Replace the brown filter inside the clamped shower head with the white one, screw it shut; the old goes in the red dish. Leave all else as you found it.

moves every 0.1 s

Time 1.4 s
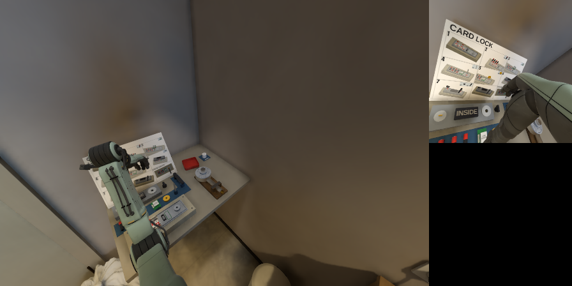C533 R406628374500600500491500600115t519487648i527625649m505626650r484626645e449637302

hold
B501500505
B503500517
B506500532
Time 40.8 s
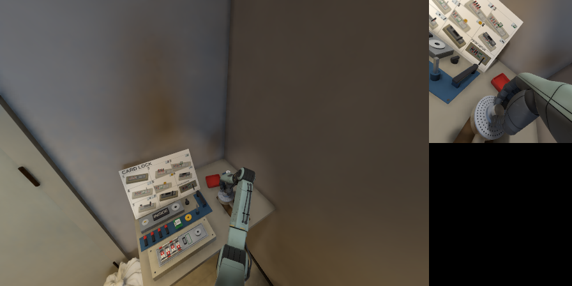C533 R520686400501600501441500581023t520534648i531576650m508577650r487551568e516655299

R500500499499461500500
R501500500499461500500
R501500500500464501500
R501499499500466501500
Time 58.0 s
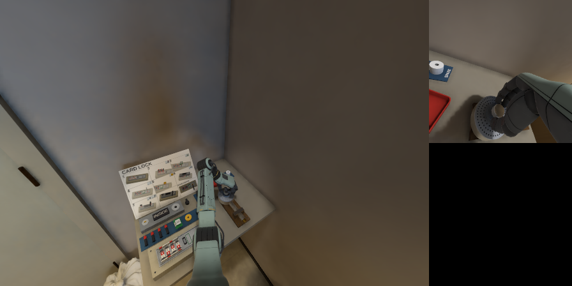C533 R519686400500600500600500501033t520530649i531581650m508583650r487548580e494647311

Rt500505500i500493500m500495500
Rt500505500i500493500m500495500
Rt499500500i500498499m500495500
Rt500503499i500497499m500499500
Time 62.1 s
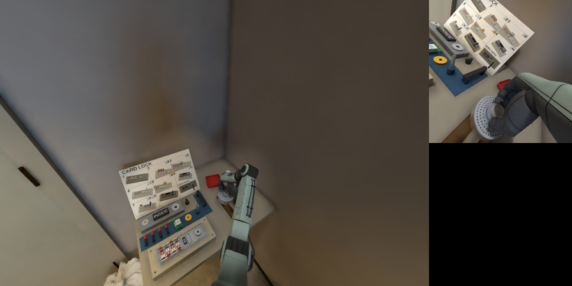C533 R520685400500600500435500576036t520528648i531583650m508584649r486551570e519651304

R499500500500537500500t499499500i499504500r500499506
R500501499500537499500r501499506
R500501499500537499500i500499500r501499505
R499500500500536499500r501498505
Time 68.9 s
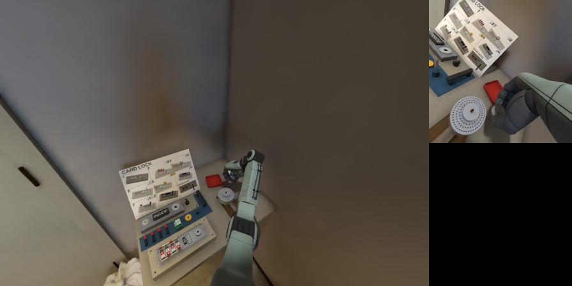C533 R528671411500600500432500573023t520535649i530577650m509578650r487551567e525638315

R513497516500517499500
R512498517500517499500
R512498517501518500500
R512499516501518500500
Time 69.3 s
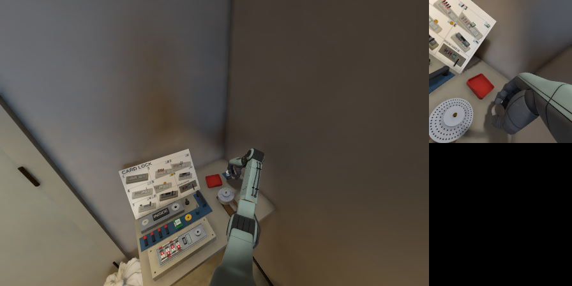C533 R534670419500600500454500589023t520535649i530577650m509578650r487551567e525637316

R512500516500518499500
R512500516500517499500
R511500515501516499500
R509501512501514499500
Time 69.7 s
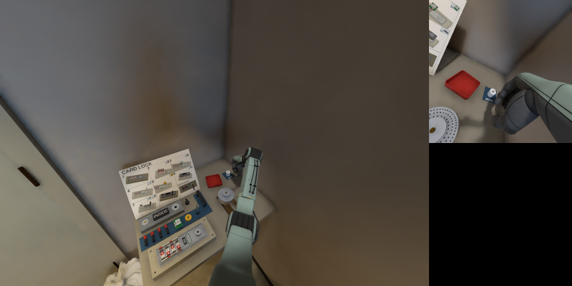C533 R539670426500600499479501598023t520535649i530577650m509578650r487551567e525635318

R504500506
R500500502500502500500
hold
hold
hold
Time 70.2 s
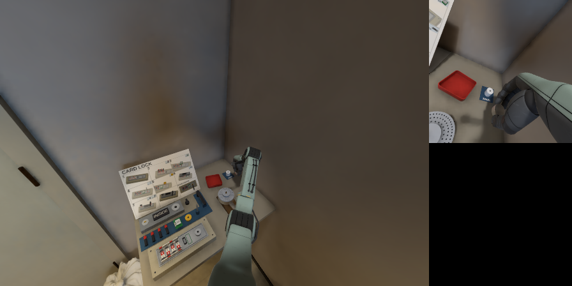C533 R540670427500600499483501599023t520535649i530577650m509578650r487551567e524634319

R500504500e500505499
R500510499e500512499
R500517499e500518499
R500523500e500521499
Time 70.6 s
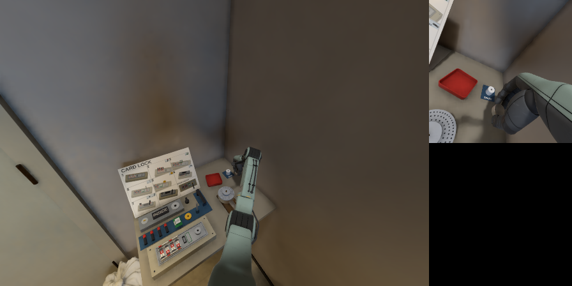C533 R540670427500600500483500598023t520535649i530577650m509578650r487551567e524634319

R500526500e500522499
R500524500e500522499
R500520500e500521500
R500520500e500521500
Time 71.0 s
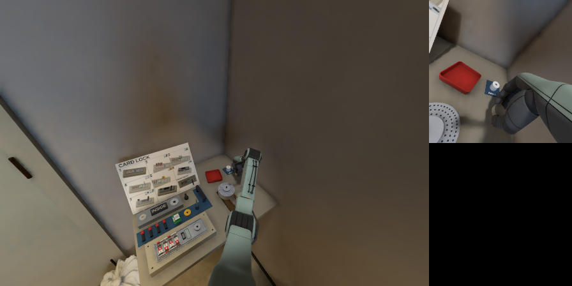C533 R540672427500600499483501598023t520535649i530577650m509578650r487551567e524635319

R500521500e500521500
R500521500i499494498e500521500
R500520500e500521500
R500519500e500521500
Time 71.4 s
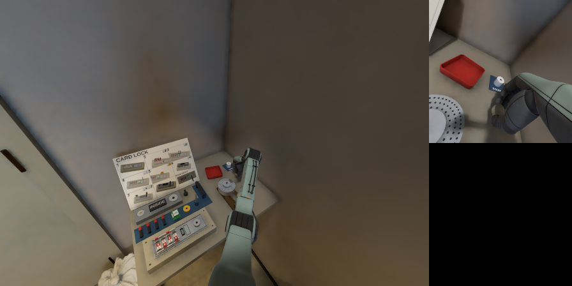C533 R540672427500600499483501598023t520535649i530577650m509578650r487551567e524635319

R500517500e500520500
R500511500e500516501
hold
hold
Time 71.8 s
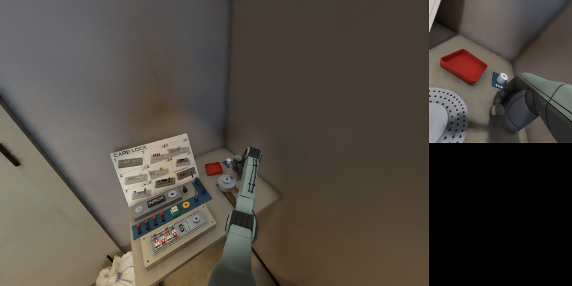C533 R540670427500600500483500598023t520535649i530577650m509578650r487551567e524634319

hold
hold
hold
R500505500
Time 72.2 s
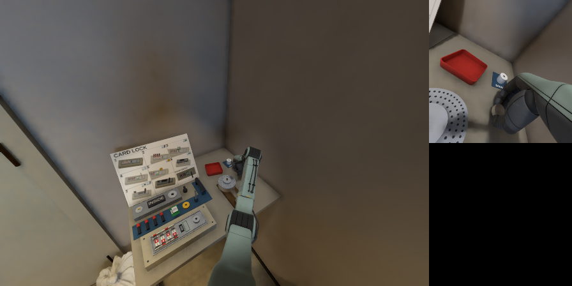C533 R540670427500600500483500598023t520535649i530577650m509578650r487551567e524634319

R500508500
R500508500
R500506500
R500504500
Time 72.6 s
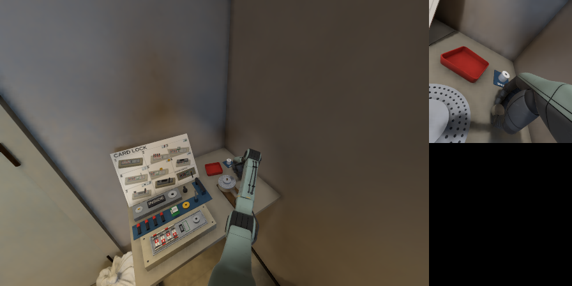C533 R540673427500600499483501598023t520535649i530577650m509578650r487551567e524635318

hold
hold
Rt501509498i500496499m499496499
Rt500503500i500499500m500499500
Rt500499500i500501500m500501500
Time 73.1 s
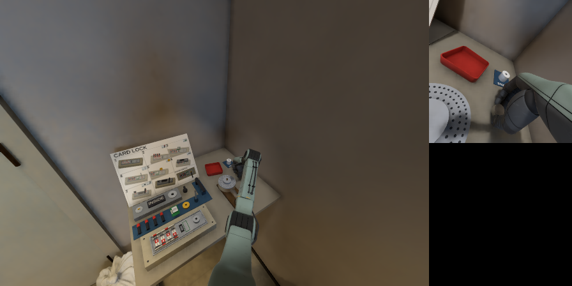C533 R540674427500600500483500598025t519534649i531577650m508578650r487551567e524635318

hold
Rt500499500i500501500m500501500
Ri500501500m500501500
Rt500497500i500503500m500503500
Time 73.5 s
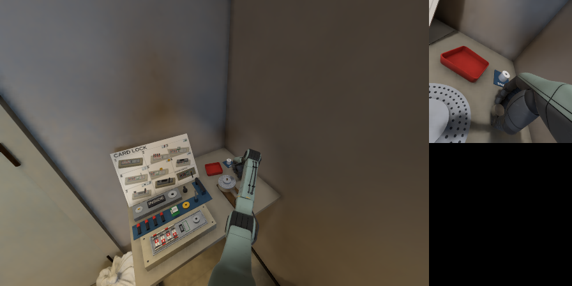C533 R540674427500600499483501598028t519533649i531579650m508580650r487551567e524635318

R500499500t500493500i500507500m500507500r500499504
R500494500t500489499i500510500m500509500r500499506
R500487500501501500500t500489500i500511500m500510500r500499507
R500475500501503500500t500493500i500507500r500499507
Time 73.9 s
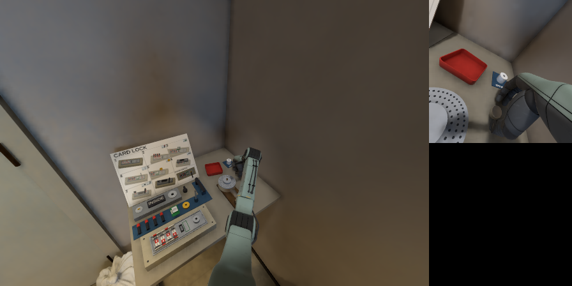C533 R540669427500600500484500599050t519521649i531590650m508590650r487550574e524635319

R499466499500505500500t500497500r500499506
R499459499499506500500r500499505
R498458498499506500500
R491465489500506500500r500499501
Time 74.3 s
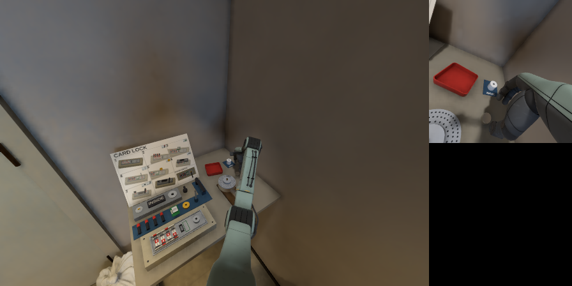C533 R539652426500600500493500600053t519520649i531592650m508592650r487549580e524631321

R484477478500506500500
R476488469499506500500
R471495464499507500500
R470501461499507500500
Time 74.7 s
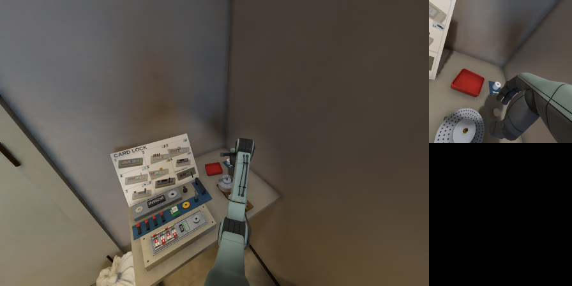C533 R528647412500600501504499600053t519520649i531592650m508592650r487548579e518640316

R471505461499507500500
R477514470499506500500
R485521481498505500500
R493523491498504500500
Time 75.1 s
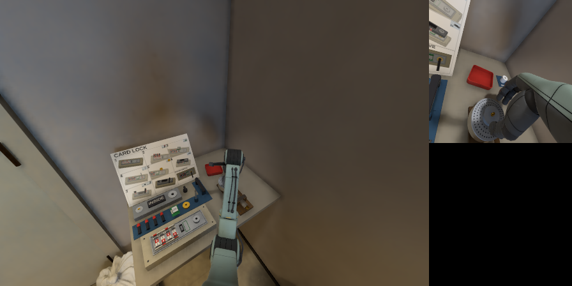C533 R520653400500600500513500599053t519520649i531592650m508592650r487548579e510651306

R498520498
R500515500
R500511500500500500500
R500507500
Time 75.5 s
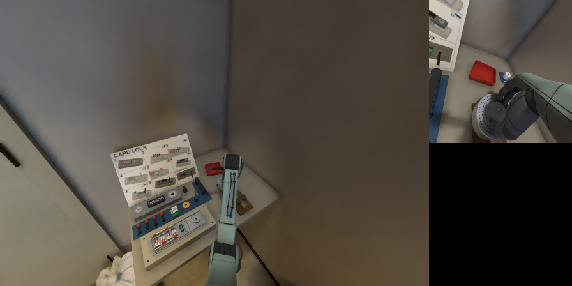C533 R520659400500600500514500599053t519520649i531592650m508592650r487548579e509654302

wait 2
Rt500501500i500499500m500499500
Rt500505500i500495500m500495500
hold
Rt500505500i500495500m500495500
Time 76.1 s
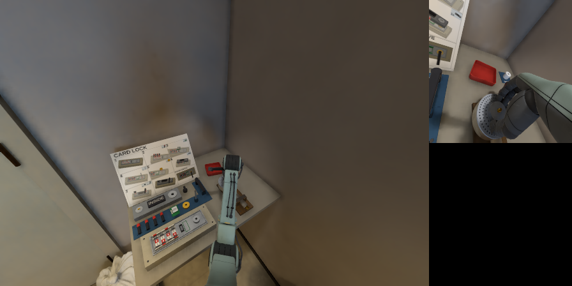C533 R520659400500600500514500599045t519524649i531588650m508588650r487548579e509654302

Rt500504500i500495500m500495500
Rt500504500i500495500m500495500
Rt500499500i499500500m500499500
Rt500505499i500499499m500499499
Rt501510498i500497499m500497498r500500497
Rt501514497i500495499m500495498r500500496
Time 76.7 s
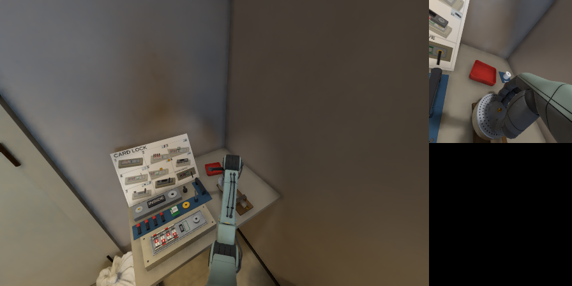C533 R520659400500600500514500599040t519526648i531585650m508585649r487548578e509654302

R500499500t501512498
R500492500i499493499m499494499r500500496
R500484500
R500478500r500500497
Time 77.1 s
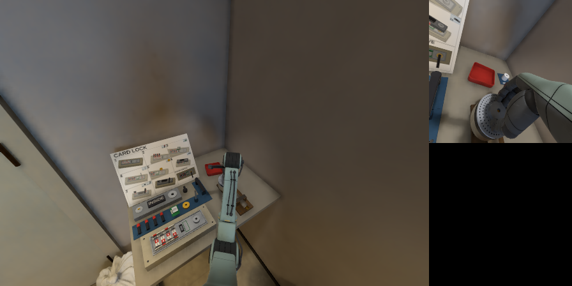C533 R520655400500600500514500599039t520527648i531585650m508584650r487548573e509653304

R502477500t501512498r500501497
R512479502
R525483504r500501497
R539489506
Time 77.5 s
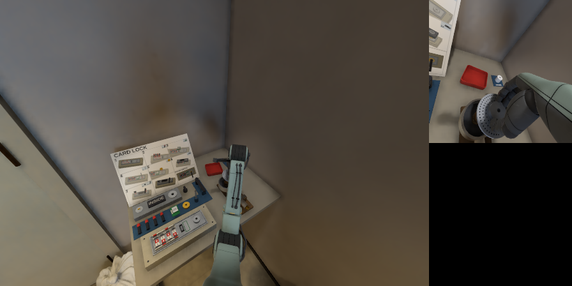C533 R527646401501600500514500599039t520527648i531585650m508584650r487549570e513648309

R548496507r500501498
R551501507
R548505507t500512498r500502498
R534513505
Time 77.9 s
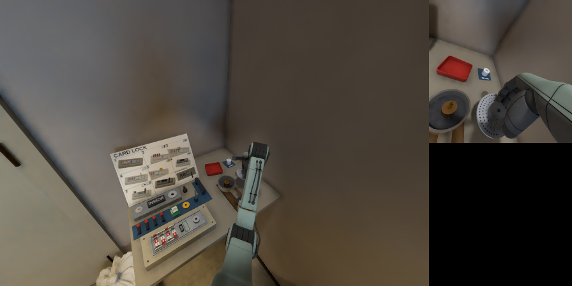C533 R549648404500600499514501599039t519527648i531585650m508584650r487551568e524643311

R519523503
R508536501
R502545500
R499541499
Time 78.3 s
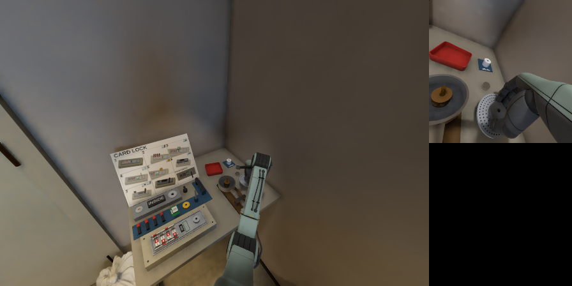C533 R552664405500600499514501599039t519527648i531584650m508584650r487552567e525647306

R499531499
R499520500
R499512500
R499506500
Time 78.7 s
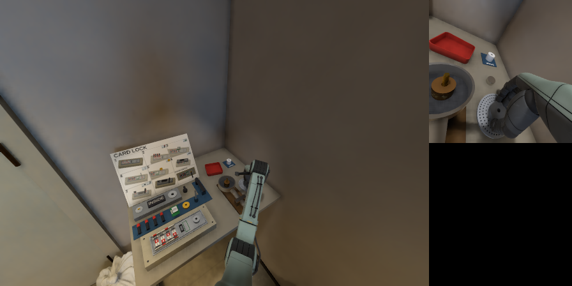C533 R552672405500600500514500599039t519527648i531584650m508584650r487552567e523651302

hold
R500500500
Rt502512498i499491498m500496499
Rt503507499i499492499m501499500
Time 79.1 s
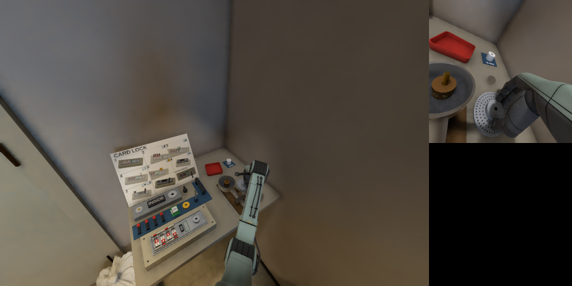C533 R552672405500600500514500599035t518529648i531586650m507579648r487552567e523651302

hold
Rm500501501
Rt502506499i499493499m500501500
Rt500502500i500497500m499500500
Rt499500500i500501500m500500499
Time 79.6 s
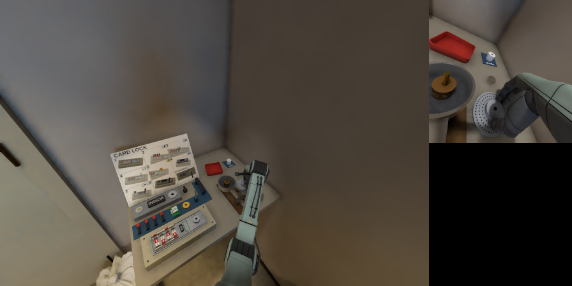C533 R552672405500600500514500599036t519528648i531586650m508580649r487552567e523651302

Rt499500500
Rt500499500i500501500m500501500
Ri500501500m500502501
Rt500497500i500503500m500503501
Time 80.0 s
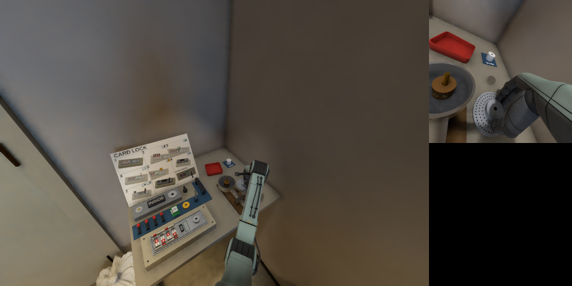C533 R552672405500600500514500599039t518526649i531588650m508581649r487552567e523651302

Rt500496500i500505500m500504500
Rt500497500
Ri500504500
Ri500503499
hold
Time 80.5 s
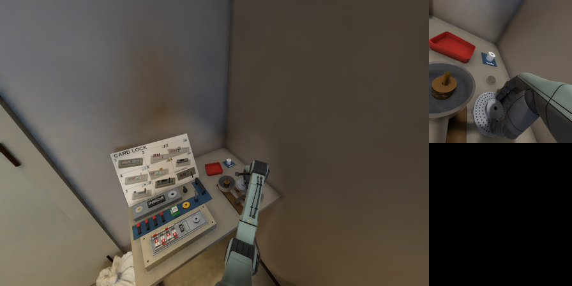C533 R552672405500600500514500599046t518523649i531593650m508584649r487552567e523651302

R500500500i500500499
R500495500i500498500m500501500r500499501
R500488500i500497501
R500477500501500500500t501500500i500497501m500504501r500498506
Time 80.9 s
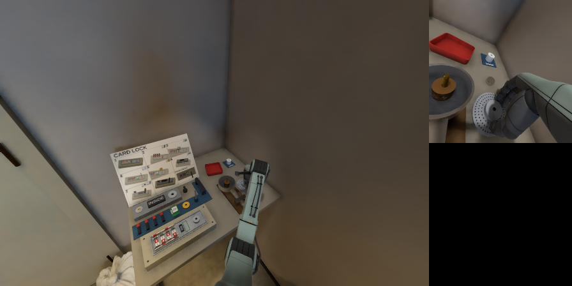C533 R552670405500600500514500599046t518523649i531592650m508585649r487551568e524650303

R500468499502500500500r500498507
R498464499502500500500r500498508
R494465499502500500500t501500500m500502500r500499506
R482474497502500500500r500500504
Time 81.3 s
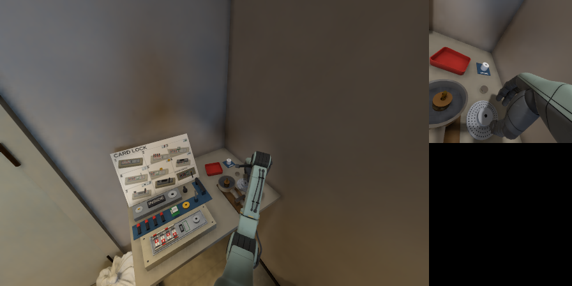C533 R551655405501600503514497599047t519523649i531590650m508588650r487548577e525647306

R468483495503499499500r500500503
R458491493503499499500
R453497492503500500500
R453502492503500500500
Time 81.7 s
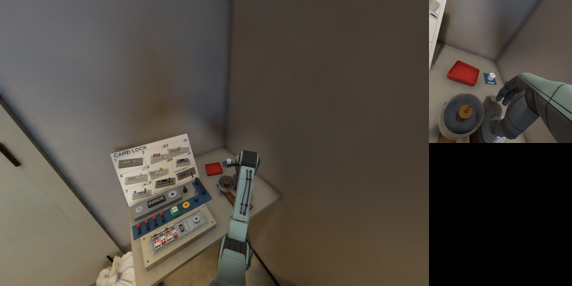C533 R534650402502600509513491599048t519523649i531590650m508589649r487548580e516652304

R457505493502499500500
R470508495502499500500
R484510497
R494508499
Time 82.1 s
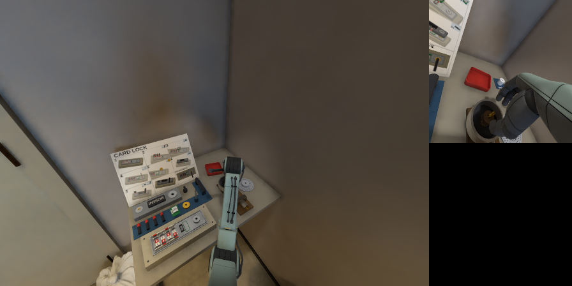C533 R520653400502599512512488599048t519523649i531590650m508589649r487548580e509656299

hold
R500501500
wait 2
R500500500
R500501500t500501500i500497499m500499500
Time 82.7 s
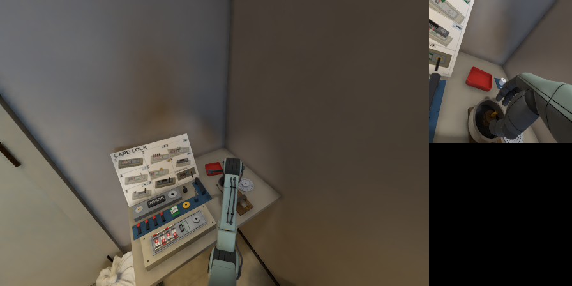C533 R519654400502599512512488599048t519523649i531590650m508589649r487548580e509657298

R500505500t500505500i500495499m500496500
R500511500
R500514500t500503500i499499500m500499500
R500514500501500500500t500499500m501500500
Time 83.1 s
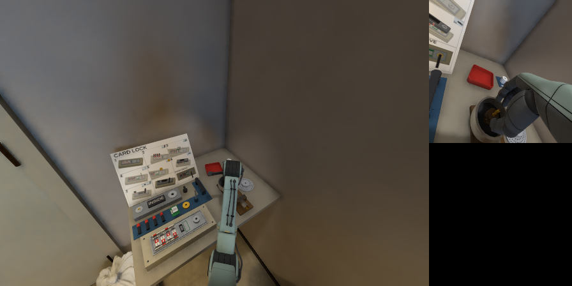C533 R519658400502599512512488599039t520527649i531585649m508586649r487548580e508658296

R500513499t500501500
R500512499t500506499i500498500m500497500r500500498
R500510500t500501500i500499500m500498500r500500501
R500508500t500503500r499500500
